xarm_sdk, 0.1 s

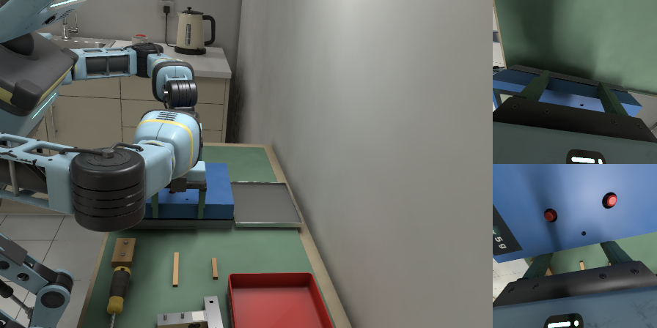R 468 -111 869, 0 -1 -100, 100 -1 0, 90. L 471 129 869, 0 1 -100, 100 -1 0, 90. Base. Camera 463 -920 1393, 17 89 -43, 99 -14 9
right.set_servo_cartesian([468.0, -111.5, 868.9, -179.9, 0.4, 89.2])
right.set_gripper_position(694)
left.set_servo_cartesian([470.9, 128.8, 869.5, 179.7, -0.8, 89.3])
left.set_gripper_position(695)
base.move(0.0, 0.0, 0.0)

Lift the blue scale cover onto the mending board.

right.set_servo_cartesian([467.7, -104.4, 871.3, -180.1, -0.4, 89.2])
left.set_servo_cartesian([470.3, 121.1, 872.0, 179.6, 0.0, 89.3])
base.move(-0.2, 0.1, 0.0)
